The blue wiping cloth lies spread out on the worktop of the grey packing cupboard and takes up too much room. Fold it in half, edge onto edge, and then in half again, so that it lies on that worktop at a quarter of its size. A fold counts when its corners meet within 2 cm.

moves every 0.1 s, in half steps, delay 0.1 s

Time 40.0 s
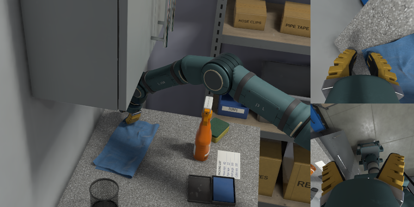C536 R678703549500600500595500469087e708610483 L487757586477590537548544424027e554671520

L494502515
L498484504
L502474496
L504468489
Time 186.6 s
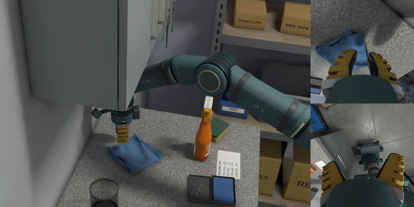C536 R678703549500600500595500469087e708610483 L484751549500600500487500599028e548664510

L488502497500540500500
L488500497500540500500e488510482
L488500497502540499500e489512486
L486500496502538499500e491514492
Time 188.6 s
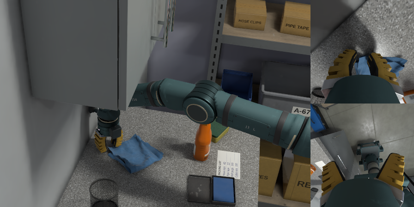C536 R678703549500600500595500469087e708610483 L473760546500600500583500556028e541683504

hold
hold
L501500502500500500484
L502500503500500500472
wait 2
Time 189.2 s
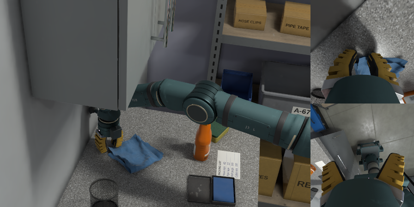C536 R678703549500600500595500469087e708610483 L474761546500600500583500556024e542683505

hold
L500498500
L502490499
L502482496500498500500
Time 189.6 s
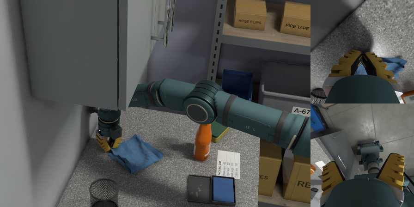C536 R678703549500600500595500469087e708610483 L474761546500600500583500556000e542683505

L501478489500492500500
L502482483500486500500
L500492477500484500500
L500502474500484500500
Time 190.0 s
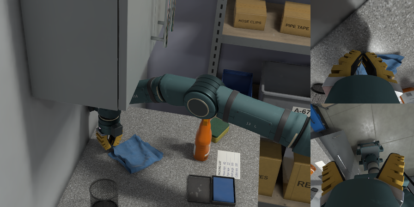C536 R678703549500600500595500469087e708610483 L474757544500600500580500560000e541677503

L501510479500488500500
L501512489500494500500
L500510497
hold
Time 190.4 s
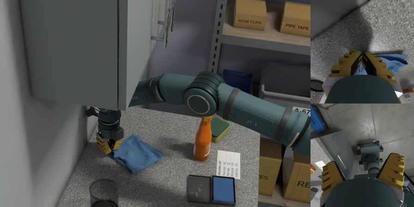C536 R678703549500600500595500469087e708610483 L474758540500600500574500567000e541674502

hold
hold
L499498498500502500500
L495496497500504500500
L491496495500504500500
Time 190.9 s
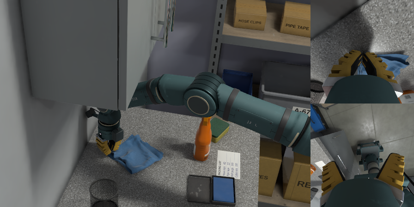C536 R678703549500600500595500469087e708610483 L474759540500600500575500566000e541675502

L491500495500504500500
L491504495500506500500
L492504496
hold
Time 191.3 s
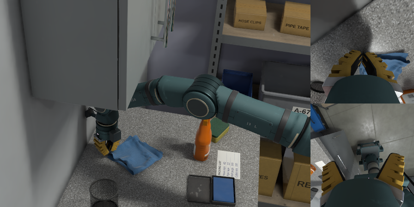C536 R678703549500600500595500469087e708610483 L472759539500600500577500564000e540677501

L499500498
hold
hold
hold
L503494498500498500500
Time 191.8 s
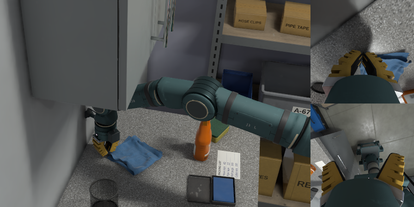C536 R678703549500600500595500469087e708610483 L472759538500600500577500563000e540678501

L505490493500494500500
L509490488500492500500
L513496484500490500500
L513504484500490500500
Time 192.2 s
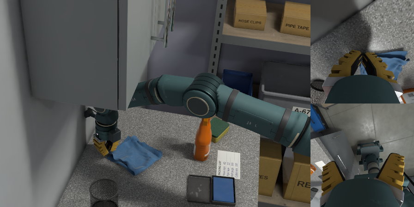C536 R678703549500600500595500469087e708610483 L473757537500600500575500566000e540674500

L513510487500490500500
L508514491500492500500
L503512495500494500518
L500508497500496500500
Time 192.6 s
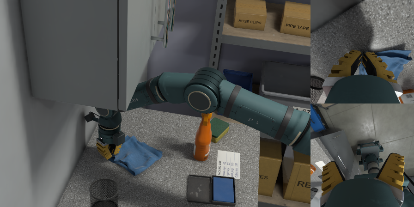C536 R678703549500600500595500469087e708610483 L475759535500600500571500571000e541670499

hold
hold
hold
hold
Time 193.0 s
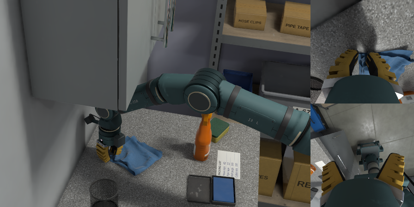C536 R678703549500600500595500469087e708610483 L475760534500600500569500572020e540670499

hold
L500492500
L500484503
L497476505
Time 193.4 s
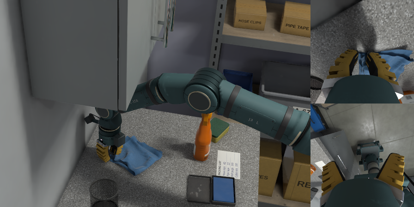C536 R678703549500600500595500469087e708610483 L475759534500600500569500572020e541670499

L493476511
L488478514
L486484518
L488490517
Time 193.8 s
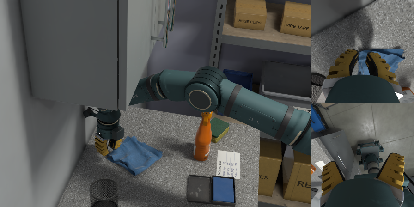C536 R678703549500600500595500469087e708610483 L473754537500600500569500572020e541669500

L491494515
L493496508
hold
hold
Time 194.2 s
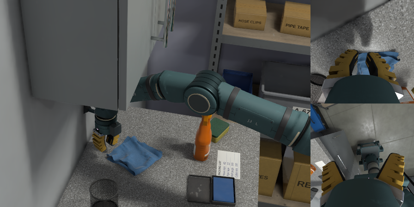C536 R678703549500600500595500469087e708610483 L472753539500600500569500572020e541673501

hold
L504498505500484500500
L508498507500468500500
L511498507500462500500
L512498506500462500500
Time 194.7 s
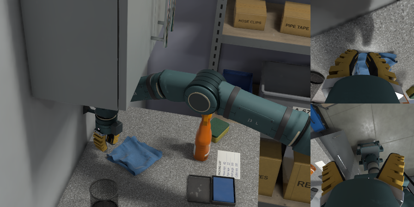C536 R678703549500600500595500469087e708610483 L472753540500600500561500579020e541672502

L512496506500460500500
L512496506500460500500
L511498507500460500500
L511498507500460500500
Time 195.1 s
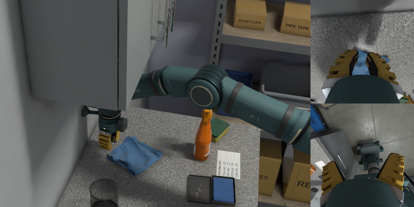C536 R678703549500600500595500469087e708610483 L475752541499600500537500593020e543669503

L511498507500462500500
L511498507500462500500
L512498506500462500500
L511498507500460500500
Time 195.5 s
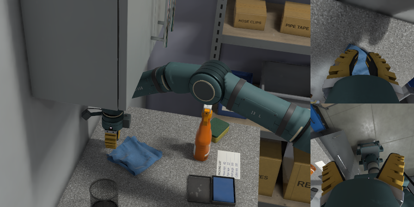C536 R678703549500600500595500469087e708610483 L477752542499600500510500600020e544667505

L511498507499460498500
L511498507499462498500
L512498506500462500500
L512498506500462500500
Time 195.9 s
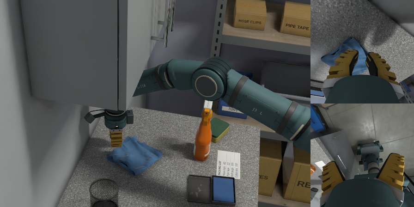C536 R678703549500600500595500469087e708610483 L479751544500600500481500598020e546666507

L511498507500460500500e504492502
L509498505500462500500
L511500507500462500500
L511500507500462500500
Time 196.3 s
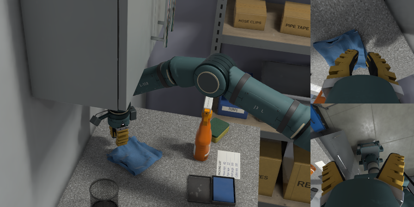C536 R678703549500600500595500469087e708610483 L482751545500600500454500589020e547663508

L512500508500462500500
L511498507500462500500
L511500507500462500500
L511500507500462500500
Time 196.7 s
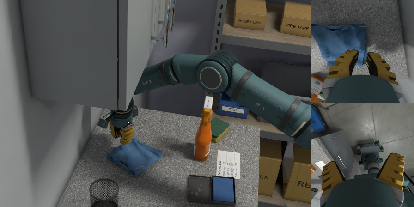C536 R678703549500600500595500469087e708610483 L484751546500600500432500573020e549662510

L511500507500460500500
L511500507500462500500
L511500507500462500500
L511500507500460500500
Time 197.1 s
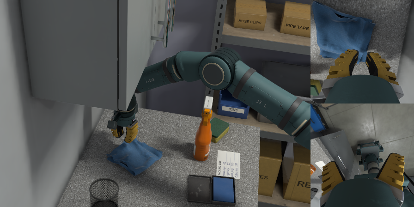C536 R678703549500600500595500469087e708610483 L486751548500600500414500551020e551661513

L510500510500460500500
L511502507500462500500
L511504507500462500500
L511502507500462500500
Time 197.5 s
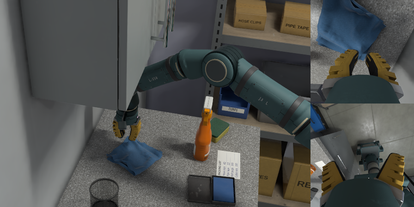C536 R678703549500600500595500469087e708610483 L488751550500600500403500525020e553660515

L509502508500462500500
L509500508500462500500
L511502507500460500500
L511500507500460500500
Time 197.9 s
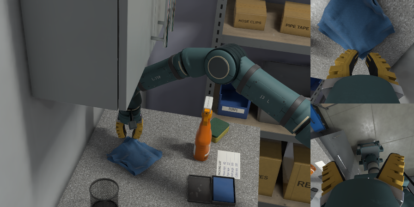C536 R678703549500600500595500469087e708610483 L490751551500600500400500498020e555660517

L512500508500460500500
L511502507500462500500
L512502508500462500500
L508502507500462500500
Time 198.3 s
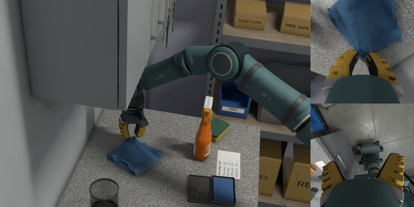C536 R678703549500600500595500469087e708610483 L493752553500600500405500469020e557659520

L509500508500460500500
L511502507500462500500
L512502508500462500500
L512502508500462500500
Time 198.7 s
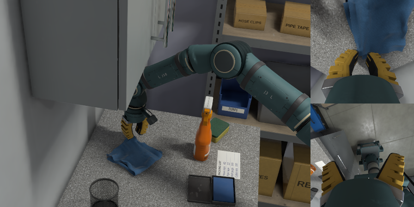C536 R678703549500600500595500469087e708610483 L495752554500600500417500444020e559659522

L511500507500468500500
L511500507500478500500
L507500505500488500500
L502502503
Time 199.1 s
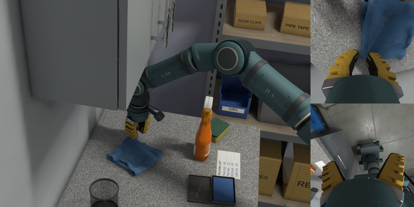C536 R678703549500600500595500469087e708610483 L497752556500600500432500427020e561659524

hold
hold
hold
L496498498499516498507
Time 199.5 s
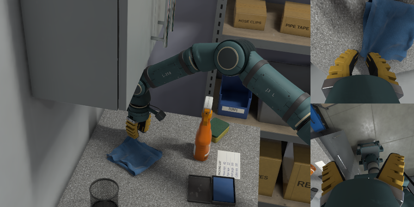C536 R678703549500600500595500469087e708610483 L497752556500600500433500426020e562659524

L493498498500532497500
L490500497500538497500
L490500497500540497500
L490500497500540497500
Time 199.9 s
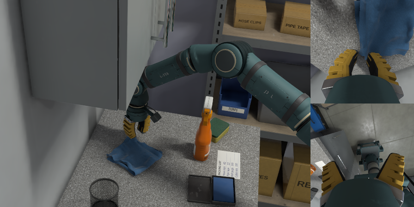C536 R678703549500600500595500469087e708610483 L496752556501600500419501441029e560660523

L490500497500540497491
L490500497500538497500
L490500497500540497500
L490500497500538497500
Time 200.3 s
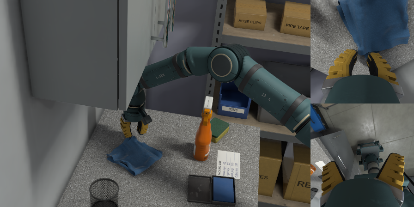C536 R678703549500600500595500469087e708610483 L494752555504600499406503466023e558662521

L492500499500538497500
L490498497500538497500
L492498499502540499500
L490500497500540497500
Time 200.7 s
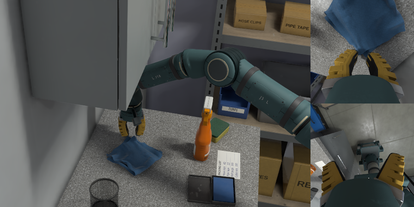C536 R678703549500600500595500469087e708610483 L492752555505600498400505494023e555664520

L490500497500540497500
L492502499500538497500
L490500497500538497500
L492502499500538497500
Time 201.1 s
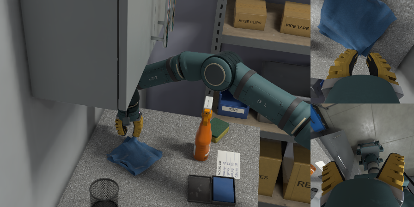C536 R678703549500600500595500469087e708610483 L490752554506600497403507522023e553666518

L490502497500538497500
L493506498500538497500
L493508498502538499500
L496514498502532499500
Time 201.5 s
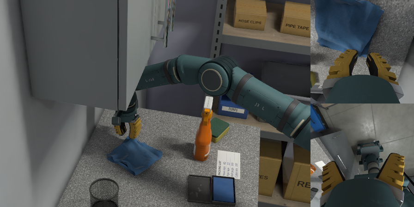C536 R678703549500600500595500469087e708610483 L488753554507600495413509548023e551669517

L497518500499522498500
L498526501499512498500
L498528501500504500500
L499526498
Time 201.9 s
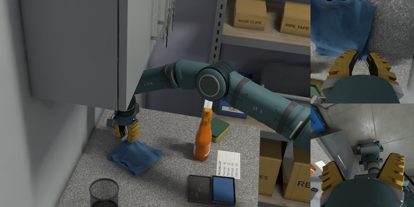C536 R678703549500600500595500469087e708610483 L488757554507600494421509560023e550674517

L500522500
L500516500
L500512500
L500506500
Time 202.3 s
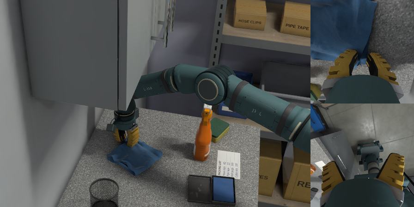C536 R678703549500600500595500469087e708610483 L488761554507600494420509560023e550677517

hold
L500504500500500500490
hold
hold
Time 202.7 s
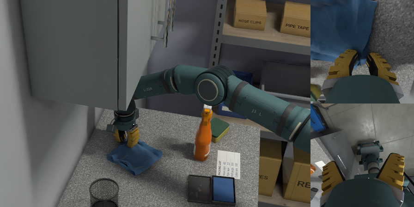C536 R678703549500600500595500469087e708610483 L488761554507600494420509560023e550677517

hold
hold
hold
L500502500500500500492
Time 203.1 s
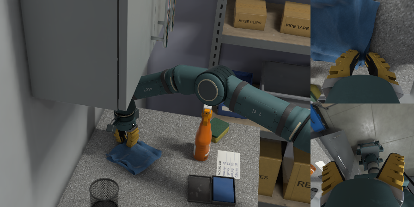C536 R678703549500600500595500469087e708610483 L488762554507600494420509560015e550678517

L503502498
L505502496
L506502495
L506502495
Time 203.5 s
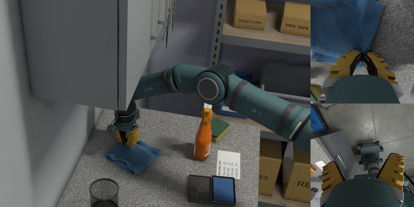C536 R678703549500600500595500469087e708610483 L488762553507600494420509560008e550676517

hold
hold
hold
hold
L502502499
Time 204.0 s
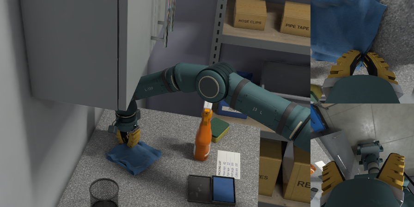C536 R678703549500600500595500469087e708610483 L489762553507600494420509560008e550675517

hold
hold
hold
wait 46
L503500498
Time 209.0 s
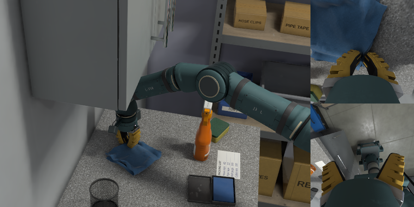C536 R678703549500600500595500469087e708610483 L489762553507600494420509560008e550675517

hold
L503498498
L502498499
L502496499
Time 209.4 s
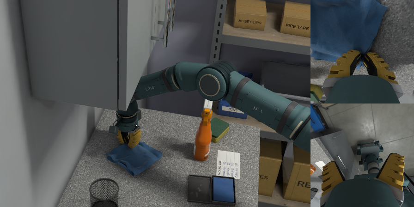C536 R678703549500600500595500469087e708610483 L490761552507600494420509560008e551673517

L500496500500500500504
L500494500
Le495496494
L500496500
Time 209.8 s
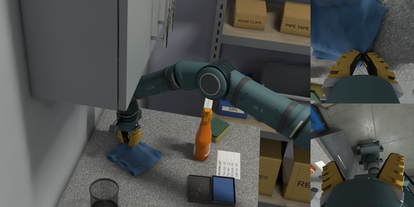C536 R678703549500600500595500469087e708610483 L490761552507600494420509560008e551673517

hold
L501496502
L501490502500500500507
L500478500
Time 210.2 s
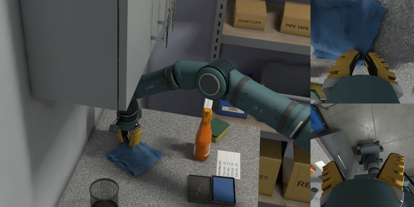C536 R678703549500600500595500469087e708610483 L490760552507600494420509560021e550672516

L500476500500494500500
L500478500500484500500
L501484502500472503500
L501488502500464503500
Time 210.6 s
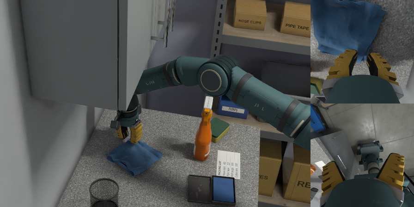C536 R678703549500600500595500469087e708610483 L490755552507600495416509554024e551669516

L504492502500460503500
L506494501500460503500
L507494505500462503500
L507496505500462503500
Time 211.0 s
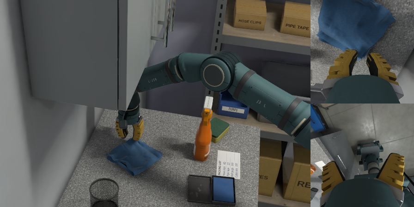C536 R678703549500600500595500469087e708610483 L491754553506600497404507528024e552666517

L507498502498460501500
L508498504498460501500
L508498504500460503500
L508498504500462503500
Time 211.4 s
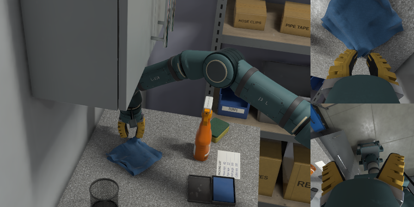C536 R678703549500600500595500469087e708610483 L492753554506600498400506500024e554664518

L508498504500460503500
L508500504500460503500
L505500503500462503500
L508500504500462503500
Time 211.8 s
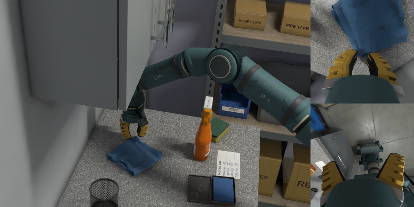C536 R678703549500600500595500469087e708610483 L494753554504600499404503471024e556662520

L508498504500462503500
L509498505500460503500
L508500504500460503500
L508500504500460503500
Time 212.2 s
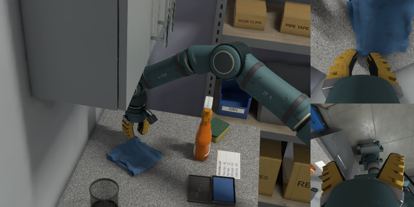C536 R678703549500600500595500469087e708610483 L496752555502600499416501446024e559660522

L508500504500460503500
L505498503500460503500
L505498503501470502500
L504500502500486500500
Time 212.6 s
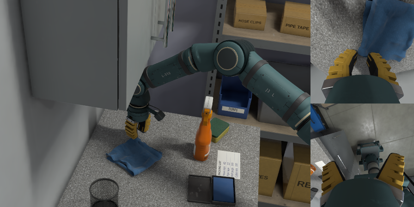C536 R678703549500600500595500469087e708610483 L497752556500600500434500425024e561659524

L503500500500496500500
hold
L500500500
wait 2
L498512504
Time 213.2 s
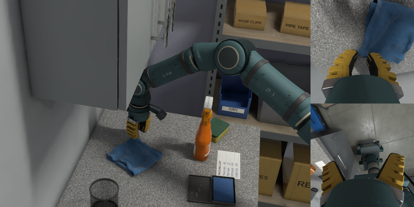C536 R678703549500600500595500469087e708610483 L497752556500600500437500422024e562659525

L495522507
L495530507
L495528504
L499526498
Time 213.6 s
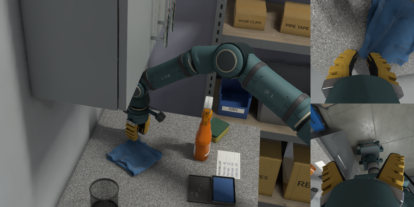C536 R678703549500600500595500469087e708610483 L497756557500600500437500422024e561662525

L499520498
hold
hold
hold
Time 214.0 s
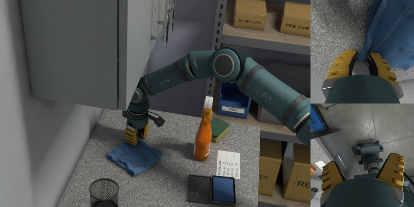C536 R678703549500600500595500469087e708610483 L496760557500600500437500422024e560666526

L500500500500500500492
hold
hold
hold
hold
